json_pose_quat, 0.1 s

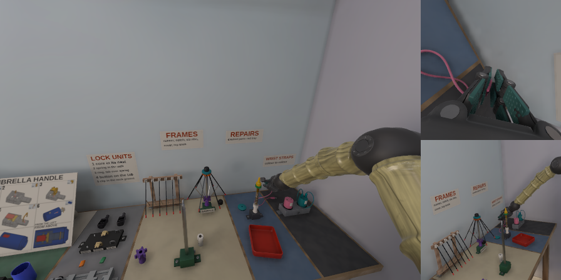R 1038 -8 103, 71 26 -66, 71 -33 63, 10. Base. Camera 137 35 707, 87 36 -33, 38 -92 0
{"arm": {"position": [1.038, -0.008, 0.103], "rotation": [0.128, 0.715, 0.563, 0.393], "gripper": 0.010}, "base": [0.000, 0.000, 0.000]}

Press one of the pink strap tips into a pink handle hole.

{"arm": {"position": [1.029, -0.014, 0.110], "rotation": [0.150, 0.668, 0.626, 0.374], "gripper": 0.000}}
